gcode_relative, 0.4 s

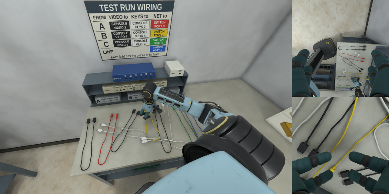R 431 -326 67, 2 -4 -100, -15 99 -5, 26, tips 19 -21 109, 19 21 109, -19 21 110, -19 -21 109. L 500 277 574, 0 0 -100, 91 -43 0, 112, tips 19 66 131, 19 -66 131, -19 -66 131, -19 66 131. Base. Head -38 45. Camera 117 -51 648, 56 -44 -71, -62 -79 0

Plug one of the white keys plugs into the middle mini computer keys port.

T1 G91 G1 X-60.5 Y53.4 Z-16.6 A0.9 B1.8 C29.5 S25.9
